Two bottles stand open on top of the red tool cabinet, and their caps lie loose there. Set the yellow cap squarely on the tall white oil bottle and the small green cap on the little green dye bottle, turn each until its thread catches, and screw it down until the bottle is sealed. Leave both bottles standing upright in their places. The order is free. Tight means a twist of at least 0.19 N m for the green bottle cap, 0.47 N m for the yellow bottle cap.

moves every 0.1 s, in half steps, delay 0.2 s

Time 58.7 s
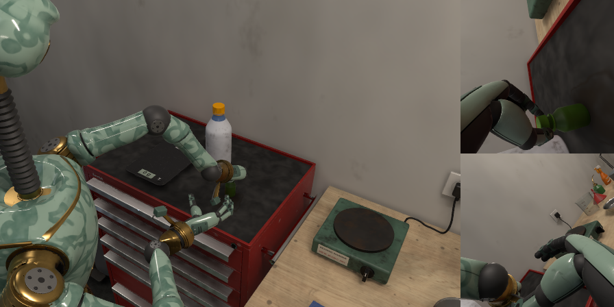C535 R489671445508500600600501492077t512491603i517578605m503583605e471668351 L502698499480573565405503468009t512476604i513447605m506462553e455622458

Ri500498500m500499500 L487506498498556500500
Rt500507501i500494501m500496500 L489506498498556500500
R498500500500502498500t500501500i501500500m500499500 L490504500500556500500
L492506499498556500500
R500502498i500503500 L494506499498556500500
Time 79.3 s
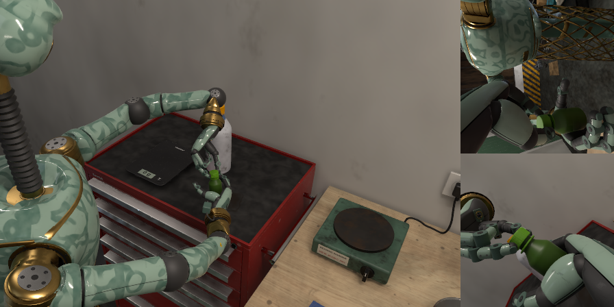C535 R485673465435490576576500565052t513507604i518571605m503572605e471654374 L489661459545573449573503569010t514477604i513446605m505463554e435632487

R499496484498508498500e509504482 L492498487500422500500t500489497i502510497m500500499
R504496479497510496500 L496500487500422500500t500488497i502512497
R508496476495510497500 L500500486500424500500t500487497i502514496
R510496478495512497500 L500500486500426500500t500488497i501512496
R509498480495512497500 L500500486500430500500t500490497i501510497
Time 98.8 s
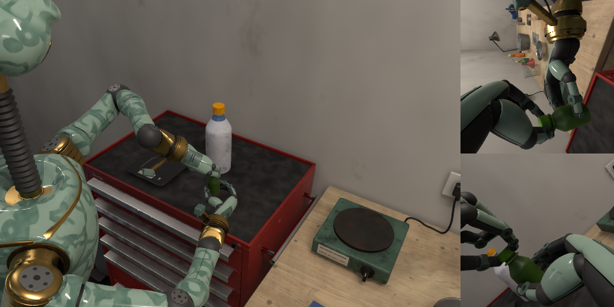C535 R491672457454500589589502546027t515518604i520557605m505558605e475659357 L490660457536573558414502550008t513476604i513448605m506463555e425626491

L494500501500530500500
L494500499500532500500
L496500499500532500500
L498500498500532500500
L497500496500534500500
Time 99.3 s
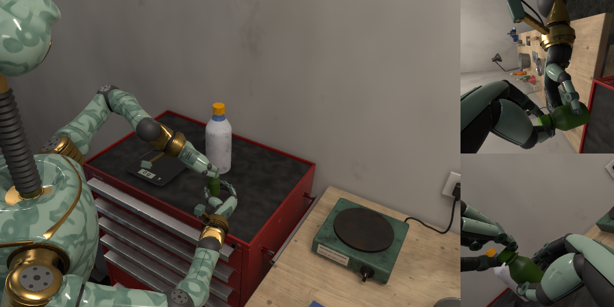C535 R491672457454500589589502546027t515518604i520557605m505558605e475659357 L489660457547573549427502568008t515475604i513447605m506462553e417628494

L497500496500532498500t500467483i508535479
L497500496498520498500
hold
Rt499534485i498475490 Lt502468483i507531481
Lt501475486i504521487
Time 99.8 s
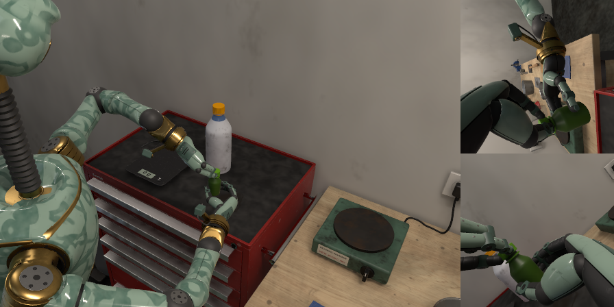C535 R491672457454500589589502546026t517519604i519558605m505557604e475659357 L489660457559573535447502585004t516472603i513450605m506462553e410630496

Lt501476487
Rt496533486i491471489m500490497 L497504496t500485494i502510495m500500502
R489496496502498498500 L495504495t498506501i499489502m500501503
L495504493t497521503i498474504m499501508
Ri500474490m500489496 L493502493t497523503i498474504m499501504
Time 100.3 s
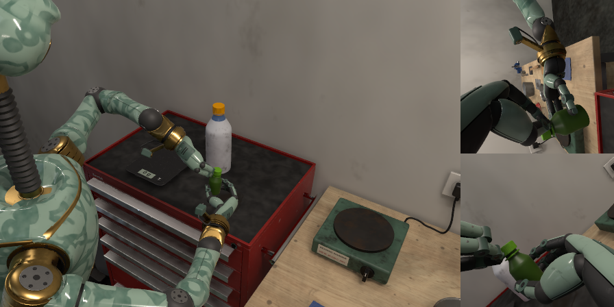C535 R491672457454500589589503546026t519520604i524560605m505558605e476659357 L489659457559573533448503585000t516467602i515460601m506462553e409631496

L495500493502494500500t498517501m500500502
L497500494502488500500m500500503
Ri493475489m499487495 L499500494500480500500
Rt509534486i491476489 L501500496500474500500m500500503
L504500497500470500500
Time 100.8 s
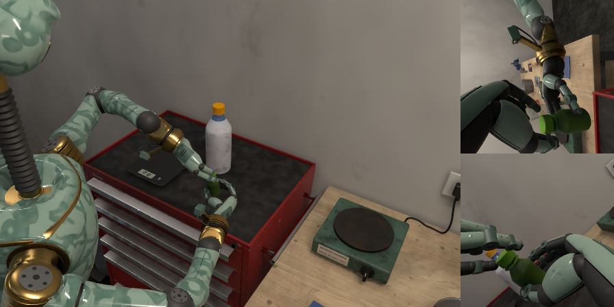C535 R491672457454500589589502546026t509519604i526555605m506560606e476659357 L488660456557573537444503583028t512488604i513433606m505463560e410630496

Rt510535485i500478491 L506498499500470500500
L506498499500470500500
L506498499500474500500e537498489
L504498497500484500500
Rt506535485i498476490m499489496 L500500498
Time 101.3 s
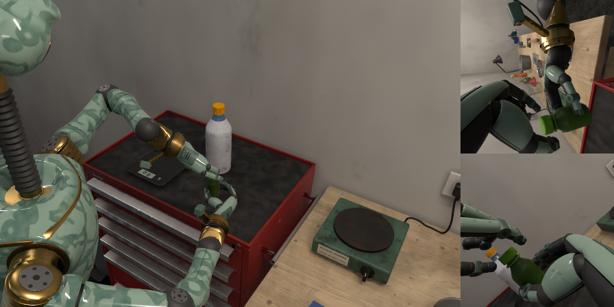C535 R491672457454500589589502546027t512519604i518557605m505558605e476659357 L489660457547574549426503567029t512489604i513432606m505463562e419627493

hold
Ri501477491
Ri504479493
Rt500535485i503478492
R497498496502500498500t499534485i501476491
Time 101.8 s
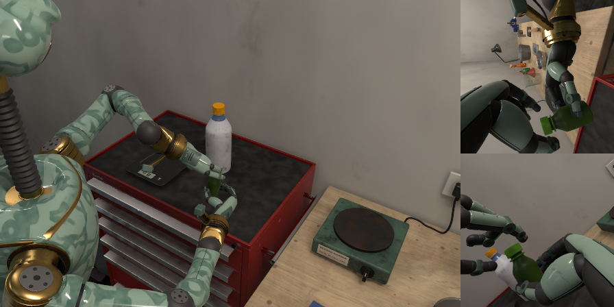C535 R491672457454500589589502546026t518519604i513558605m503556604e476659357 L490660457542574553419503559029t512489604i513432606m505463562e421627493

R497496496505500493500
R495496497510500486500
R495496495513500481500t499534486
R495496495515500479500
R495496497515500479500
